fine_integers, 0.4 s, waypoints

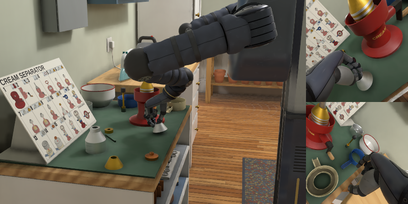R 426 -412 159, 0 -1 -100, 92 39 -1, 36, tips 15 12 124, 15 82 125, 7 44 75, -10 40 65, -22 39 59. L 403 -37 42, 3 -1 -100, -98 20 -3, 0, tips 15 -40 124, 24 -55 126, 6 -55 126, -10 -40 61, -21 -39 55. Base. Camera 156 1319 517, 18 -95 -27, -98 -19 0
42557,-41150,15874,17287,26230,-133,3577,1483,1181,12443,1511,8162,12517,662,4355,7461,-951,4002,6549,-2162,3878,5903,40262,-3696,4223,-19714,24230,-393,0,1529,-4023,12436,2392,-5480,12553,583,-5472,12571,-969,-3980,6121,-2065,-3929,5534,0,0,0

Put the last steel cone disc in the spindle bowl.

42557,-41144,15899,17287,26228,-134,3546,1466,1165,12441,1515,8165,12515,660,4347,7372,-951,4001,6559,-2132,3897,5861,41471,-5792,11271,-19325,24433,-615,59,1620,-5034,12132,2272,-5001,12349,578,-4893,12272,-967,-4027,5800,-2083,-3983,5218,3,-1,-4
